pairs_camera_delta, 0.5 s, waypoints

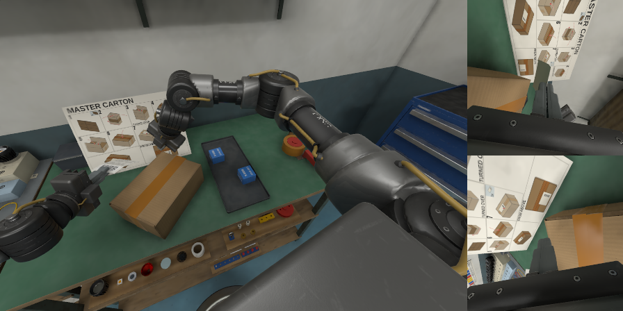R -266 -34 631, -51 36 79, 75 63 20, 0. L -383 47 504, 1 -48 88, 4 -88 -48, 0. Base. Head -29 45. Camera 598, 0 -70 -71

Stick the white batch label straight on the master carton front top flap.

R: position x=-1 y=+5 z=-4 rotation rx=+0.5 ry=+0.0 rz=+0.7 | L: position x=+65 y=+9 z=+30 rotation rx=-0.6 ry=+8.9 rz=+9.6 grip=+1 | base forward=+0 left=+0 turn_left=+0.0
